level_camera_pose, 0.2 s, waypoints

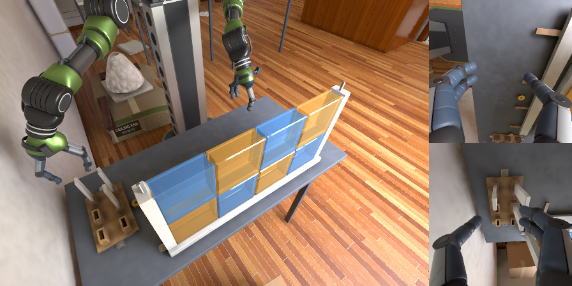R -438 517 363, 11 99 -10, 81 -3 58, 64, tips 0 -41 145, 12 40 147, -12 40 147. L 96 554 733, -1 100 2, 53 3 -85, 81, tips 0 50 145, 12 -49 147, -12 -48 146. Base. Camera 706, -2 74 67, 100 3 0
R391629341511599490581497558064t500500500i500500500m500500500 L524639433499600502553503415081t500500500i500500500m500500500 B500500500

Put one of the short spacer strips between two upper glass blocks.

R387632341510599489584497554064t500501500 L524639433499600502553503415082
